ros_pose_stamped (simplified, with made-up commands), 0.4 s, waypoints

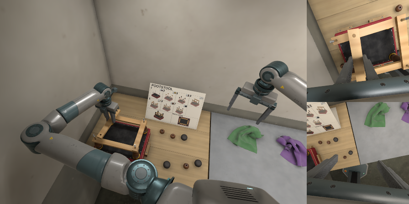R 602 31 516, 0 0 -100, 0 -100 0, 128. L 305 668 275, 0 -1 -100, 22 -97 1, 31. Base. Camera -55 121 1176, 54 35 -76, 57 -82 3
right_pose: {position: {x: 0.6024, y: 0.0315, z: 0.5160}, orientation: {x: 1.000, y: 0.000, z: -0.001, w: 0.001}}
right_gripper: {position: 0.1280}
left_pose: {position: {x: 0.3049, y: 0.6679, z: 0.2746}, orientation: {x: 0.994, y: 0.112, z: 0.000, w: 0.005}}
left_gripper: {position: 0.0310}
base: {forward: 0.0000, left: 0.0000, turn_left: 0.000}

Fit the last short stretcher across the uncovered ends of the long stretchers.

right_pose: {position: {x: 0.6025, y: 0.0313, z: 0.5160}, orientation: {x: 1.000, y: 0.000, z: -0.001, w: 0.001}}
left_pose: {position: {x: 0.2916, y: 0.7064, z: 0.2715}, orientation: {x: 0.983, y: 0.182, z: 0.001, w: 0.002}}
left_gripper: {position: 0.0004}
base: {forward: 0.0001, left: -0.0001, turn_left: 0.000}
